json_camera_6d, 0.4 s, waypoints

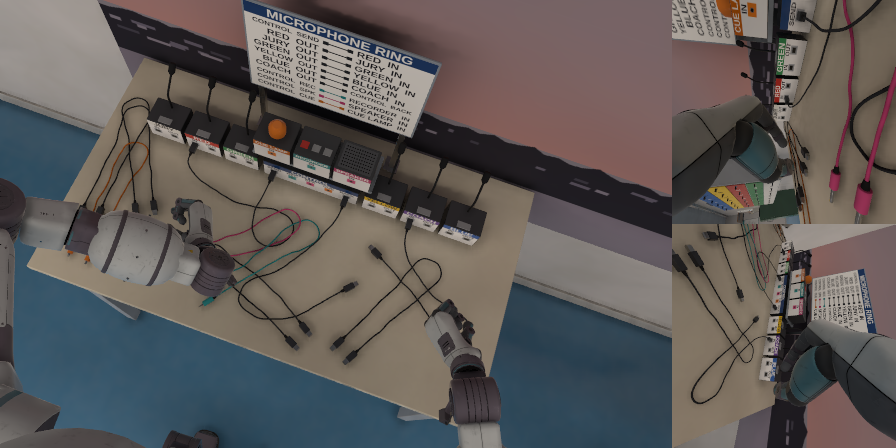R 275 211 1289, 49 -19 85, -65 -73 21, 11, tips 21 36 153, 23 81 155, 8 54 93. L -408 -12 1458, -79 -7 60, -26 94 -22, 12, tips 21 -35 153, 23 -81 155, 9 -55 92. Base. Camera 1477, 7 -34 -94
{"right": {"position": [0.275, 0.211, 1.289], "rotation": [-0.586, 0.653, 0.479, -0.648, -0.733, 0.208], "gripper": 0.011, "thumb": [0.021, 0.036, 0.153], "index": [0.023, 0.081, 0.155], "middle": [0.008, 0.054, 0.093]}, "left": {"position": [-0.408, -0.012, 1.458], "rotation": [0.553, 0.331, 0.765, -0.255, 0.941, -0.223], "gripper": 0.012, "thumb": [0.021, -0.035, 0.153], "index": [0.023, -0.081, 0.155], "middle": [0.009, -0.055, 0.092]}, "base": [0.000, 0.000, 0.000]}

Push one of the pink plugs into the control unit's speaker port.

{"right": {"position": [0.274, 0.211, 1.289], "rotation": [-0.586, 0.653, 0.480, -0.648, -0.733, 0.207], "gripper": 0.011, "thumb": [0.021, 0.036, 0.153], "index": [0.023, 0.080, 0.155], "middle": [0.008, 0.055, 0.092]}, "left": {"position": [-0.413, 0.029, 1.459], "rotation": [0.521, 0.155, 0.840, 0.069, 0.972, -0.223], "gripper": 0.013, "thumb": [0.020, -0.035, 0.153], "index": [0.023, -0.080, 0.155], "middle": [0.009, -0.055, 0.092]}, "base": [0.000, 0.000, 0.000]}
